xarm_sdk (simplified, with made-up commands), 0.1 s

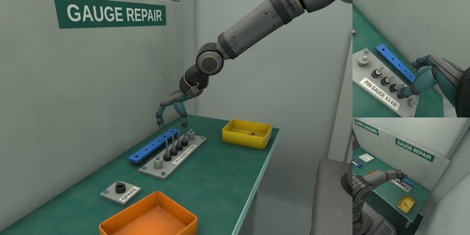R 542 4 878, 0 -1 -100, 100 0 0, 58, tips 13 4 105, 20 74 105, 6 75 106. Base. Camera 199 552 1142, 48 -80 -35, -86 -51 -3
arm.set_servo_cartesian([541.6, 4.1, 878.2, -180.0, 0.3, 90.2])
arm.set_gripper_position(610)
arm.move_thumb(12.7, 4.0, 104.8)
arm.move_index(20.0, 74.3, 105.1)
arm.move_middle(5.6, 74.6, 105.6)
base.move(0.0, 0.0, 0.0)

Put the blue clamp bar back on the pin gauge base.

arm.set_servo_cartesian([584.8, 13.9, 877.0, -179.9, 0.2, 90.2])
arm.set_gripper_position(609)
arm.move_thumb(12.8, 4.1, 104.8)
arm.move_index(20.0, 73.9, 105.0)
arm.move_middle(5.6, 74.7, 105.6)
base.move(-0.1, 0.1, 0.0)
